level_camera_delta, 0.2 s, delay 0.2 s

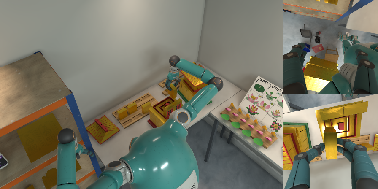R 158 1193 1254, -2 100 0, -87 -2 -49, 25, tips 0 -21 145, 12 21 147, -12 21 146. L -366 1068 593, 0 100 0, 73 0 68, 126, tips 0 75 145, 12 -74 147, -12 -74 147. Base. Camera 2268, -4 71 71, 100 5 0

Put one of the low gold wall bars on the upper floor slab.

R510544490499487499485t500508498i500494499m500494499 L500500500 B500500500
